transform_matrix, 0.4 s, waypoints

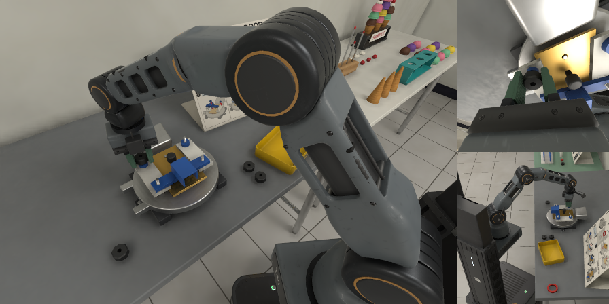R 483 -312 99, 0 0 -100, -95 -32 0, 30. Base. Camera 311 108 529, -8 -70 -71, -100 9 2
matrix: 0.324 -0.946 0.000 0.483 -0.946 -0.324 -0.001 -0.312 0.001 0.001 -1.000 0.099; gripper: 0.030
base: 0.000 0.000 0.000

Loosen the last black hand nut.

matrix: 0.324 -0.946 0.009 0.483 -0.946 -0.324 -0.005 -0.311 0.007 -0.007 -1.000 0.101; gripper: 0.045
